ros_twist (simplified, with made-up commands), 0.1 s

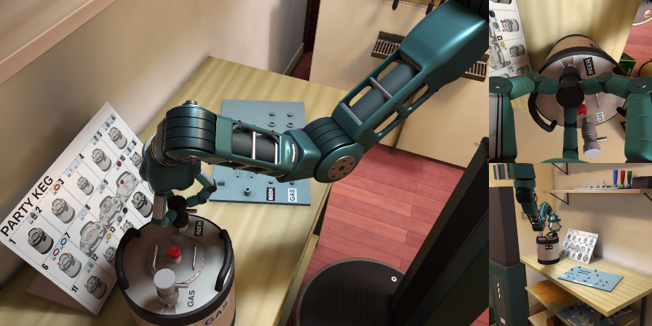R 531 237 1088, 0 0 -100, -81 59 0, 30, tips 0 -24 136, 20 11 136, -20 12 136. Base. Camera 321 665 1705, 14 -67 -73, -98 -20 0

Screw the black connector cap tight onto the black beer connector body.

twist: {linear: {x: 0.000, y: 0.000, z: 0.000}, angular: {x: 0.00, y: 0.00, z: 0.00}}
gripper: {position: 0.014}
thumb: {thumb_x: 0.000, thumb_y: 0.000, thumb_z: 0.000}
index: {index_x: 0.000, index_y: 0.000, index_z: 0.000}
middle: {middle_x: 0.000, middle_y: 0.000, middle_z: 0.000}
cmd_vel: {linear: {x: 0.000, y: 0.000}, angular: {z: 0.00}}
